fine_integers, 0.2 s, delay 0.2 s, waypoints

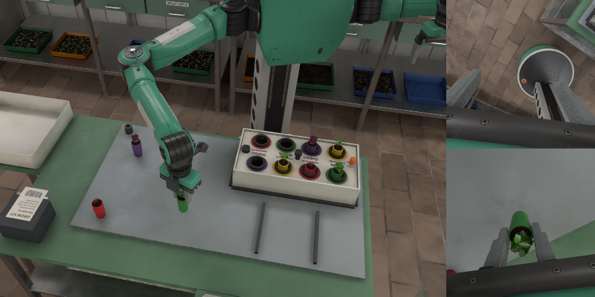R 645 -496 109, 0 1 -100, 67 74 1, 32. L 398 330 338, 0 0 -100, 0 -100 0, 110. Base. Camera 1403 -512 1110, -68 12 -73, 17 99 1
64483,-49629,10892,11260,29328,105,3204,39810,32994,33835,-31403,-12,16,11000,0,0,0

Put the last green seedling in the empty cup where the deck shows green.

60661,-41783,15285,11274,29362,-121,2894,39800,33022,33846,-31412,-16,-3,11000,39,7,6
